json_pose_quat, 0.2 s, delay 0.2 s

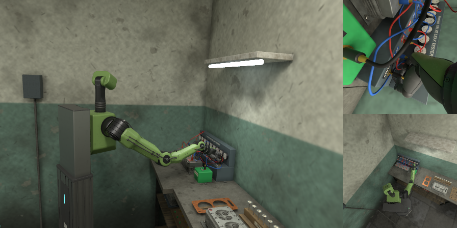R 764 -423 938, 41 -77 -48, 84 52 -13, 1, tips 19 35 106, 18 57 109, 6 45 63, -10 43 56. Base. Camera -570 -1247 1513, 69 71 -16, 72 -69 5
{"arm": {"position": [0.764, -0.423, 0.938], "rotation": [0.415, 0.390, 0.768, -0.294], "gripper": 0.001, "thumb": [0.019, 0.035, 0.106], "index": [0.018, 0.057, 0.109], "middle": [0.006, 0.045, 0.063], "ring": [-0.010, 0.043, 0.056]}, "base": [0.000, 0.000, 0.000]}

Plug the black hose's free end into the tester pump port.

{"arm": {"position": [0.761, -0.423, 0.934], "rotation": [0.400, 0.438, 0.762, -0.260], "gripper": 0.000, "thumb": [0.022, 0.060, 0.088], "index": [0.024, 0.032, 0.089]}}
